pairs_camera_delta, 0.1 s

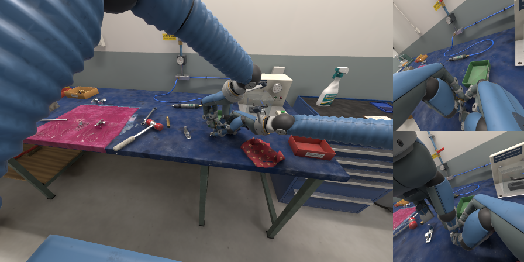R 115 1 765, -78 46 41, 7 -59 80, 8, tips 28 51 198, 29 98 200, 11 72 101, -18 68 90. L 103 -35 739, -1 81 59, 62 47 -63, 2, tips 28 -58 197, 43 -88 200, 10 -83 198, -19 -69 90. Camera 491, 0 -81 -59

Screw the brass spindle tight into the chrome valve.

R: position x=-1 y=+2 z=+0 rotation rx=+0.0 ry=-0.1 rz=-0.2 grip=-8 thumb thumb_x=+0 thumb_y=+17 thumb_z=-5 index index_x=+3 index_y=-19 index_z=-6 middle middle_x=+0 middle_y=+0 middle_z=+0 ring ring_x=+0 ring_y=-1 ring_z=+0 | L: position x=+2 y=+1 z=+0 rotation rx=+0.0 ry=+23.3 rz=+16.0 grip=-2 thumb thumb_x=-1 thumb_y=-12 thumb_z=-4 index index_x=-2 index_y=+8 index_z=-3 middle middle_x=+1 middle_y=+1 middle_z=-1 ring ring_x=+0 ring_y=+0 ring_z=+1
